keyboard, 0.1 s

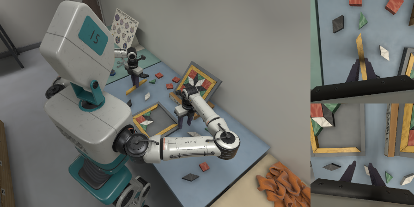R 152 857 610, -1 100 0, 91 1 42, 48. L -158 863 970, 0 100 0, 74 0 -67, 20. Camera 927, -2 74 67, 100 2 0

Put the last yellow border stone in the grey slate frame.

R> d26 e1 L> d14 r2 s17 q5 x6
